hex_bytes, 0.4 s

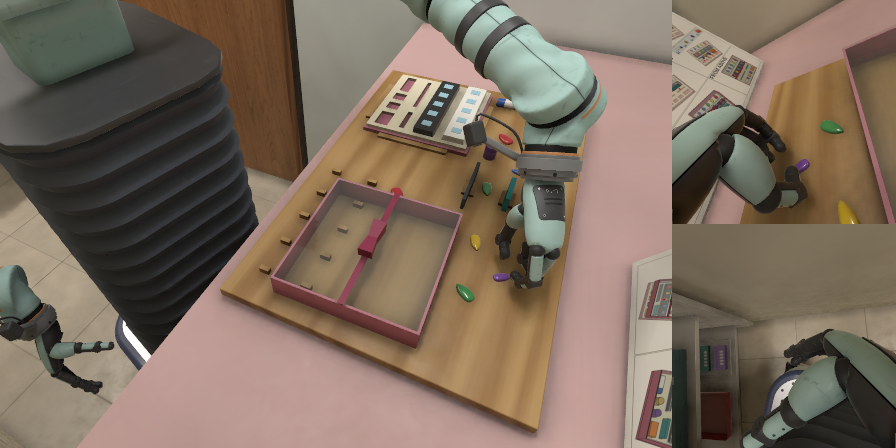R -427 704 311, 88 47 -3, -44 80 -41, 81, tips 13 -10 103, 18 89 104, 3 90 105. L 198 421 305, -19 98 -2, -12 0 99, 10, tips 14 -23 91, 15 -56 91, 5 -37 62. Base. Camera 1255, -2 74 67, 100 2 0

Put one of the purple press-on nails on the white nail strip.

8008008008008008000008008008008008008008008008008308088E47F5802834DE8800800800800800800800800800800800800
